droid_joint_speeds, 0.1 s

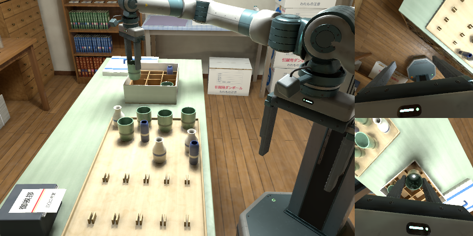R joints 91 100 -81 87 -91 100 -10, 346 -775 169, 0 0 -100, -6 -100 0, 56. L joints 95 24 -73 104 -80 107 -98, 550 67 257, 0 0 -100, 0 -100 0, 128. Torso joints 650. Base. Camera 1013 223 632, -58 -62 -53, -73 68 0

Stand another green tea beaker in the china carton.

[-0.09, 0.02, -0.18, 0.03, 0.03, -0.27, 0.02, 0.62, 0.00, 0.00, 0.00, 0.00, 0.00, 0.00, 0.00, 0.00, 0.000, 0.000, 0.000, 0.00]
